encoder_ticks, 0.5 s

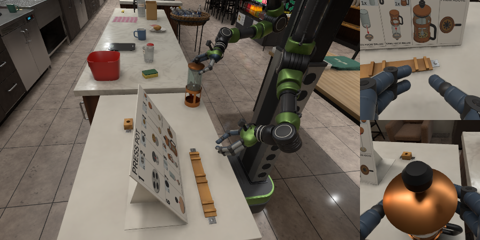R joints -15 -36 122 60 -48 41, 385 -63 213, 80 22 -55, 27 -96 0, 73, tips 0 -45 145, 12 45 147, -12 46 147. L joints 63 -10 84 54 -110 -6, 377 369 92, 80 -19 -57, -24 -97 0, 24, tips 0 21 146, 12 -20 147, -12 -20 146. Torso joints 831. Base. Camera 645 886 642, -15 -77 -62, -99 15 5
1875,1640,3434,2729,1497,2515,73,0,-45,145,12,45,147,-12,46,147,2760,1936,3008,2664,797,1983,24,0,21,146,12,-20,147,-12,-20,146,831,0,0,2048

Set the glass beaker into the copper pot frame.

1876,1668,3302,2819,1543,2384,58,0,-23,142,12,29,145,-12,27,145,2761,1936,3008,2664,797,1983,24,0,21,146,12,-20,147,-12,-20,146,831,0,0,2048
